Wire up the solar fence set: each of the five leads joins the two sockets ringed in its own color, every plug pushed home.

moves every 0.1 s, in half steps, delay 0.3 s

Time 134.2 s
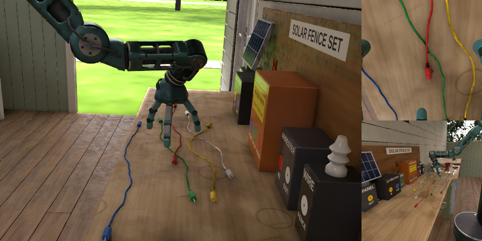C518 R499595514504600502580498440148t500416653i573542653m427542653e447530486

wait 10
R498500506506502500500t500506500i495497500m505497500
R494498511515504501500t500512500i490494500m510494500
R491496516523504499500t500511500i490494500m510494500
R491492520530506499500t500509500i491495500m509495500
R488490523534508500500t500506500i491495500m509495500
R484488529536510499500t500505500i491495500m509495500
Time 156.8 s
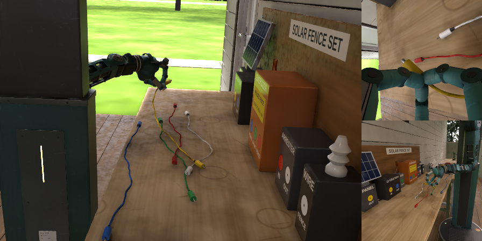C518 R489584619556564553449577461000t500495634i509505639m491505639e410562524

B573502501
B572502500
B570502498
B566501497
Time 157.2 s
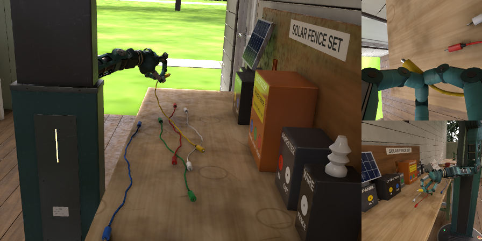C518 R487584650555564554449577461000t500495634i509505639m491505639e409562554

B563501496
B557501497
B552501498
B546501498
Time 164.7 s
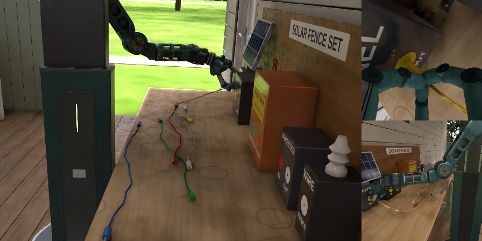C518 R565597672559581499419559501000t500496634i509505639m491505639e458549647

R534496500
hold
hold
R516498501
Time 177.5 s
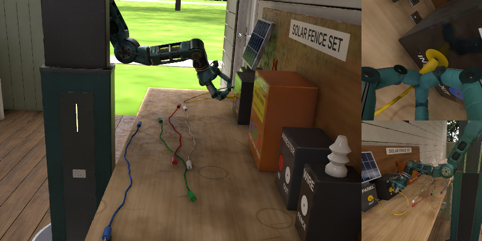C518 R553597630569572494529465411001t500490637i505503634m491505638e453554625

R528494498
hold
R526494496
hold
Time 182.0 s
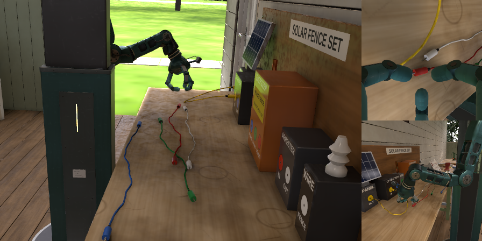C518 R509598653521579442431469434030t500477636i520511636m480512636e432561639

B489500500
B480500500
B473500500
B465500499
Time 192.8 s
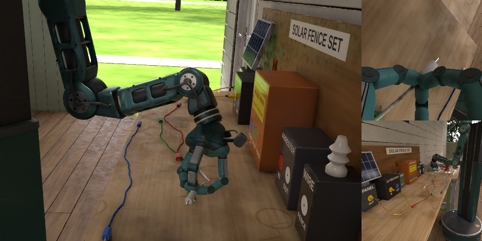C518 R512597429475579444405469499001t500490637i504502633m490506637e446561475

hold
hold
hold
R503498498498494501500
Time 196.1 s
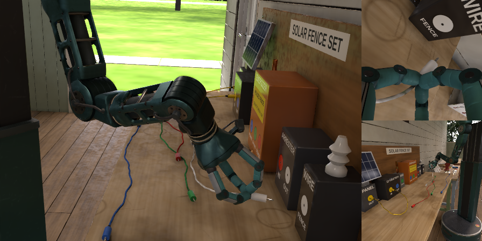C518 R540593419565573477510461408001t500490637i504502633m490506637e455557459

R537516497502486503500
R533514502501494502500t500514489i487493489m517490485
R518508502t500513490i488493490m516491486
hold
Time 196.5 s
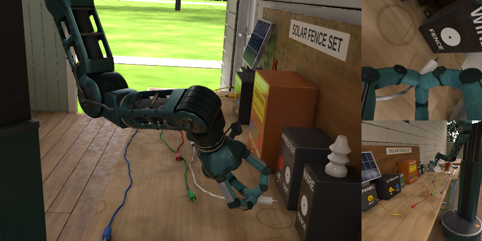C518 R543595419566575496532466411001t500490637i504502633m490506637e462552450

hold
hold
hold
R510500500501500497500
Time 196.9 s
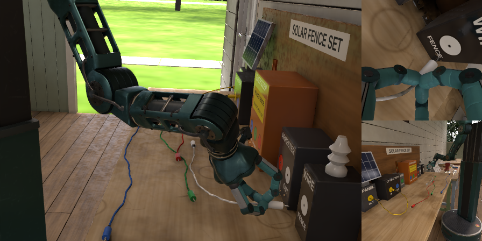C518 R548597419566575498535467412001t500490637i504502634m490506637e466549448

R520500501500498493500
R526498502499498491500
R523498502499500491500
R520500501
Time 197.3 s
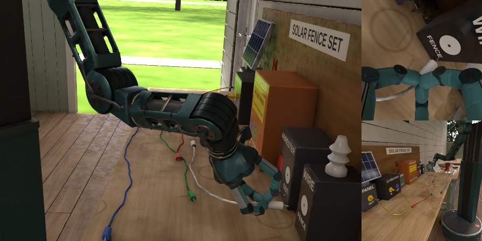C518 R549597419566575498534467412001t500490637i504502634m490506637e467549448

R516500502
R514500500
R513500498
R516498499
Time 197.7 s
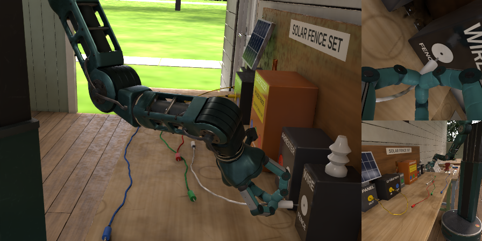C518 R553597419570571498533465412001t500490637i504502634m490506637e468548448

R514498500
R510500500
Rt500515489i486492489m518490484
Rt500516487i485491486m520489481
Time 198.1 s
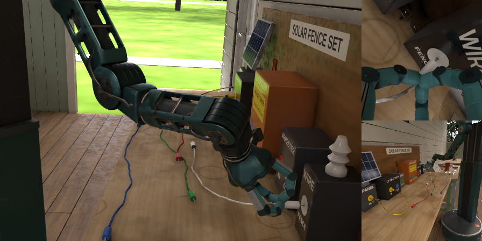C518 R557596419570571498533465412001t500490637i504502634m490506637e471546447

Rt500518486i483490484m521488479
hold
R507498500
R514498500
R519498499
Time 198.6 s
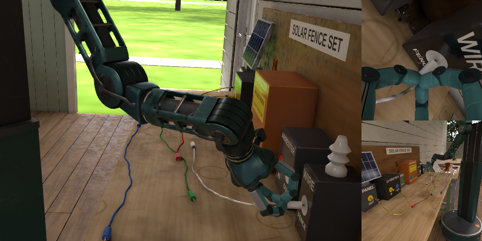C518 R557597419570571498533465412001t500490637i504502634m490506637e472545446

R522498500
R523498499
R525496498
R523496499
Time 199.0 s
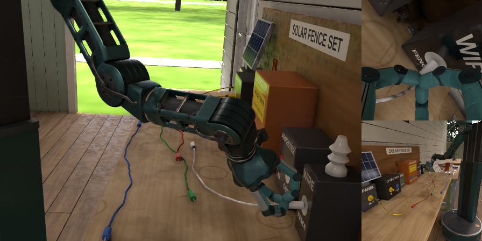C518 R559597419570572498533465412001t500490637i504502634m490506637e473544446

hold
hold
R512498499499500498500
R503500501500500500500
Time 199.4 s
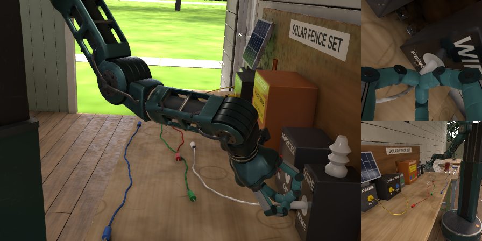C518 R559597419569572498533466412001t500490637i504502633m490506637e474543445

R502500499t500513489i489494490m516491485
Rt500503495i500500498m506497494
Rt500496499i508505503m497501499
Rt500495499i509505503m496502499
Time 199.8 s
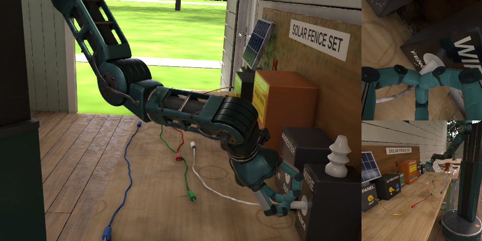C518 R559597419569572498534466412001t500490637i504502633m490506637e474544445

Rt500495500m496503500
Rt500497501i507504503
Rt500499501i503502502m499501501
R498500501t500498500i503502500m498501500
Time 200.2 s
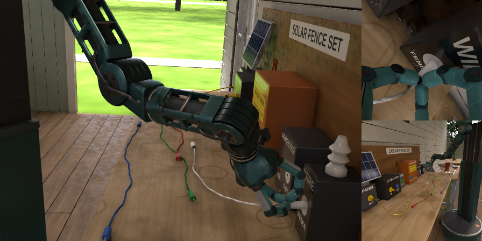C518 R560596419569572498534466412010t500486636i510506635m488507636e474543445

R496498501t500493500i506504500m494504500
R493496500
R487490499
R484482501
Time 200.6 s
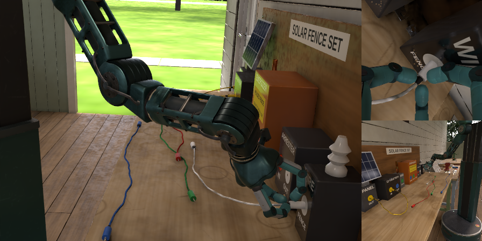C518 R559597419569572498534466412017t500483636i515509637m486508636e474543445

R475466502
R466456511504500499500
R461462539514502500500
R464476568526502502500
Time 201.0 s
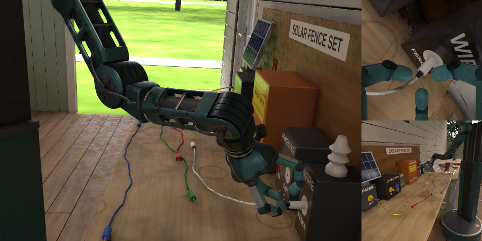C518 R557594419569572498533466412029t500477637i520512637m480511636e472545446

R473494588534500504500
R481508597537500504500
R482514599538500506500
R481512597537500509500
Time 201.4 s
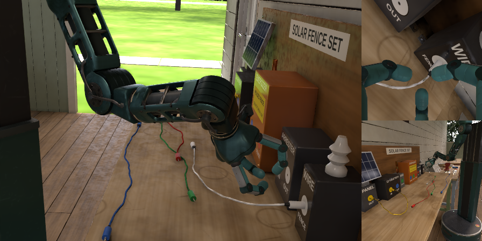C518 R549587429569572506533477408030t500477637i520512637m480511636e465550450

R479508594535500513500
R476508593534498515500
R474506590534498518500
R472504587532496522500
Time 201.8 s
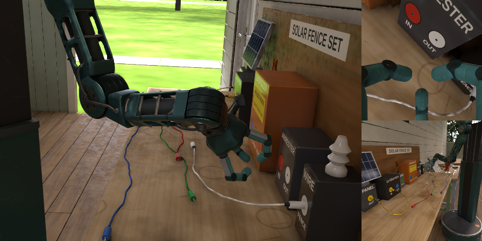C518 R545589450565572525532504405030t500477637i520512637m480511636e461555457

R469504583530494523500
R468504582527494525500
R467502580523494528500
R464502580523494530500
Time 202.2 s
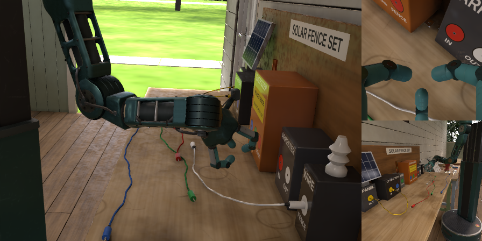C518 R539590470553572544531531410030t500477637i520512637m480511636e457557463

R466502578520494533500
R467504576515494533500
R467504573509492535500
R466504571506492537500
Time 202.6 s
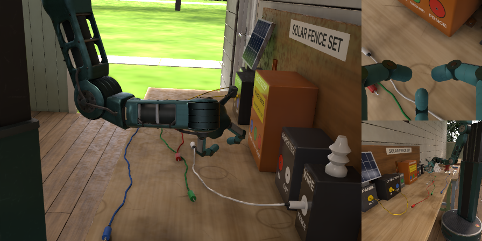C518 R531591487536573558526552419030t500477637i520512637m480511636e455559467

R468504570501494538500
R468510570497494536500
R473522567496494527500
R481532561496496519500
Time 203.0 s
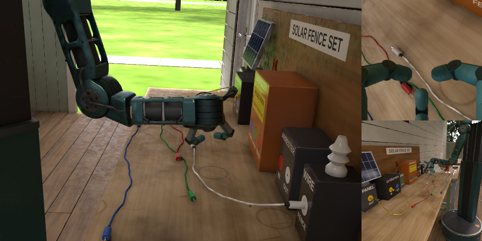C518 R524592503513576564514562423030t500477637i520512637m480511636e455559471

R488534547498498511500
R494528531
R497518514
hold
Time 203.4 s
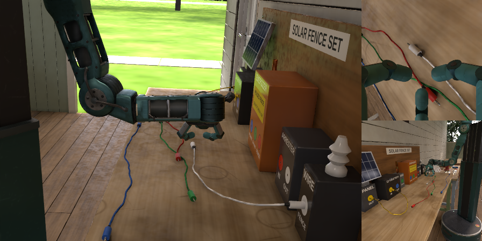C518 R518597517496579561505561421030t500477637i520512637m480511636e456559475

hold
hold
R501508509500506500500
R500516522500514500500
R498526533500520500500
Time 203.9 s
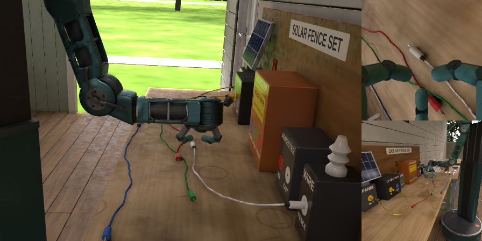C518 R517600520496579562505562421030t500477637i520512637m480511636e455559477

R497532538500522500500
R496538537500520500500
R495538535500516500500
R496530527500510500500
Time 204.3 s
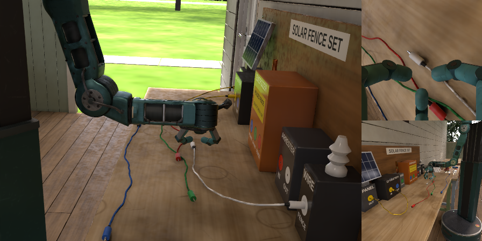C518 R518603524501579562499562421030t500477637i520512637m480511636e451560478

R497522517500506500500t500504500i497498500m502499500
R500514507t500506500i495497500m504498500
R499512503
R500510500t500504500i495497500m504498500
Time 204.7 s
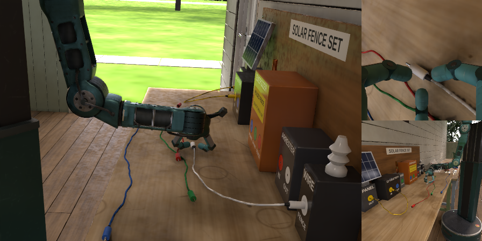C518 R517611531508579561489561422030t500477637i520512637m480511636e446562479

R500510500t500504500i495497500m504498500
Rm504498500
Rt500504500i496498500m504498501
Rt500504500i496498500m504498501
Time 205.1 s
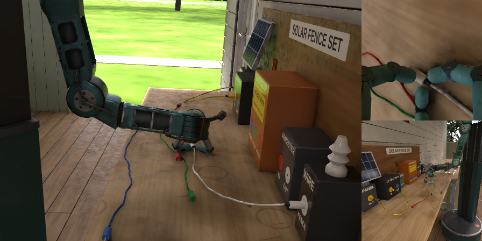C518 R517613532509579561489562422019t500483637i515509637m484509636e446562480

Rt500499500i496498500m499500500
Rt500503497i496497496m505497496
Rt500504497i495497496m506497496
Rt500505498i495497496
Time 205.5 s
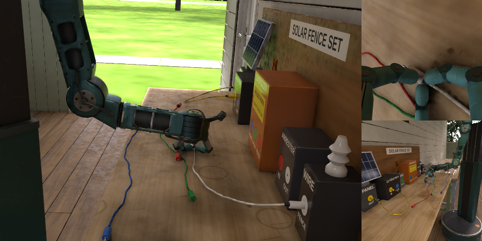C518 R517613531509579561488562422011t500486637i511506637m487508637e446562480

Rt500504499i495497496m505497497
R501504502t500503499i494496495m506496496
R501500502t500503499m507496495
R501492502i492496494
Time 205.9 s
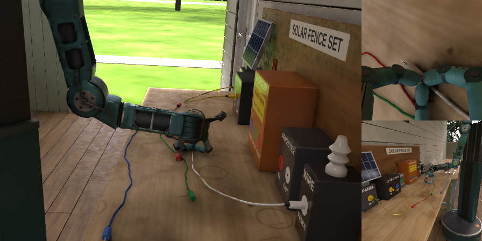C518 R517614531509579561488561422008t500489634i510506636m488507636e446562480

R498480501i492495493m509495494
R498468501t500503500i492495494
R500462500t500503499i491495493m509495494
R500462500t500503499i490494493m510494493
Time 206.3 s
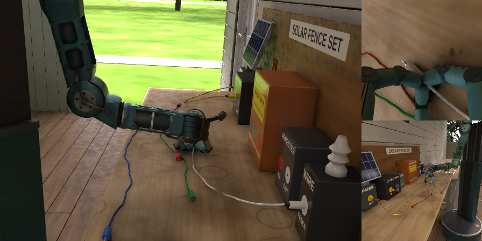C518 R517613532509579561488561422004t500492633i509505636m489506635e446562480

R499468498t500504498i489494491m511494492
R500482500i488493491m512493492
R500494500t500505498i487493490m512493491
Rt500505497i486492489m513492490
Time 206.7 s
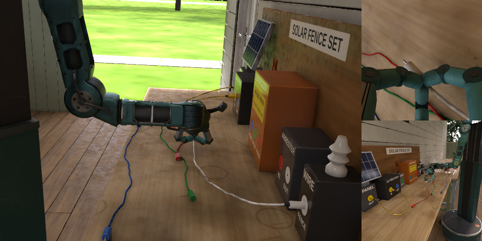C518 R517606532509579561488561422002t500493633i509505636m490506636e445562480

Rt500506497m514492489
Rt500507496i485491487m515491488
R500498500i484491486m515491487
R502488496502504499500t500507495i483490485m516491486
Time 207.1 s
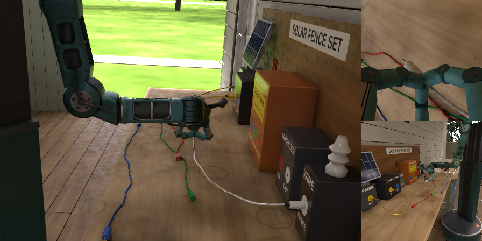C518 R517603532508579561488561422002t500494633i509505637m490506637e444562480

R505478489503508498500
R510474479506514498500
R515474468508520497500
R520478458511528498500
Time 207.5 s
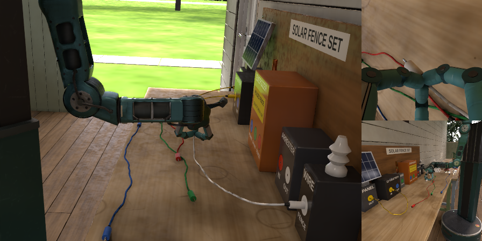C518 R517602531509579561488562422001t500494633i509505637m490506637e444562479

R522482451511534498500
R523486445508536497500
R524486443506538498500
R525486440506538498500
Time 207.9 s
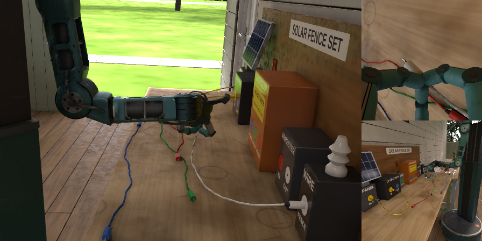C518 R520597525520575563478566428001t500494633i509505637m490506637e439563479

R523488438504538499500
R524488435502540499500
R524490435500540500500
R524490435500538500500t500508495i482490484m517490485
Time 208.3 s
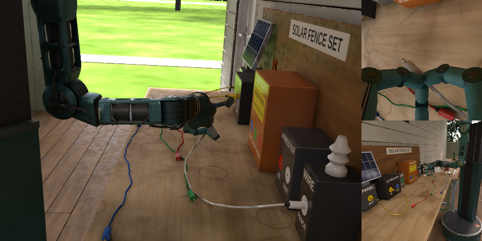C518 R526594513537571560461571441001t500495633i509505637m490506637e432563479

R521492435500538500500t500507495i483490485m516491486
R521492431498538501500
R521494431499538503500t500507495
R519494429499540503500
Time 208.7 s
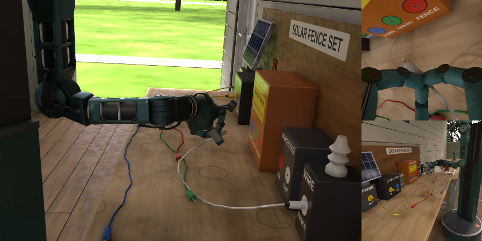C518 R532591499553570548446571455001t500495633i509505637m491505637e428563480

R517498426498540501500
R516500424497538502500
R515504422498538504500
R514508418496538505500t500509494i481489483m518490484
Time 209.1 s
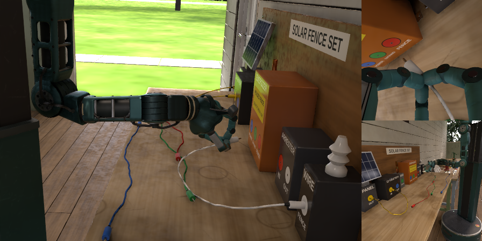C518 R536590483563571532435570472001t500495633i509505637m491505637e426563481

R514514418494538506500t500507495i483490485m516491486
R524520428496532505500t500509494i481489483m518490484
R535524445498524504500t500510493i479488480m520489481
R540522466497514502500t500512491i477487477m522488478
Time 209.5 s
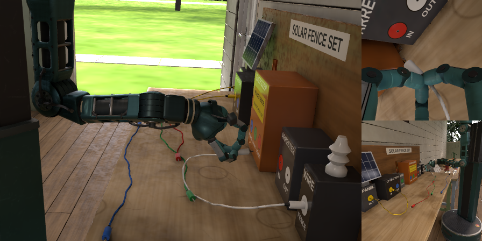C518 R540591466567573512428568490001t500495633i509505637m491505637e426563481

R536516485
R519510497498502501500t500510493i478488480m520488481
Rt500507495i482490484m516490485
Rm517490485
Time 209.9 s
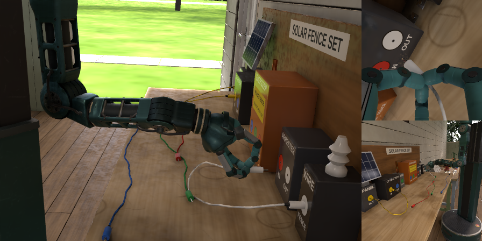C518 R546595454566575499425566502000t500495633i509505638m491505637e433563478

Rt500508494i481489483m517490484
R500500500m518490484
Rt500509494
Ri480489482m518489483
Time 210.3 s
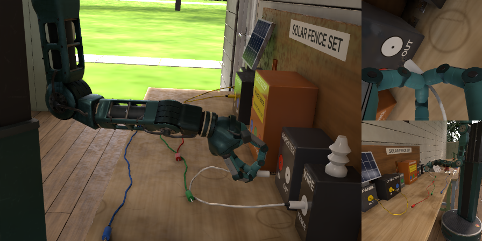C518 R549597453566575498425566502000t500495633i509505638m491505638e435563477

Rt500509493m519489482
Rt500510493i479488481
Ri479488480m520489481
Rt500510492
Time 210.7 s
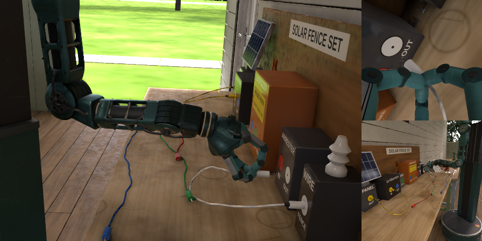C518 R549597453566575498425566502000t500495634i509505638m491505638e435563477

R507500500t500511492i478487479m521488480
R516500499
R523500499t500511491i477487478m521488479
R524502500502500499500t500512491m522487478
R524502500i476486477
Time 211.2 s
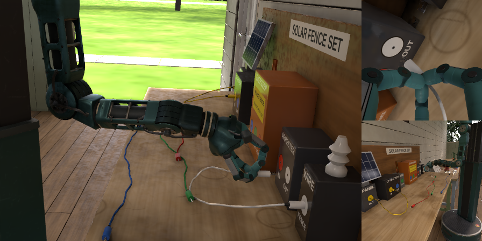C518 R550597453566575498425566502000t500495634i509505638m491505638e436563477

R519500499t500512490i476486476m522487477
R514500500
R513500501
R513500501
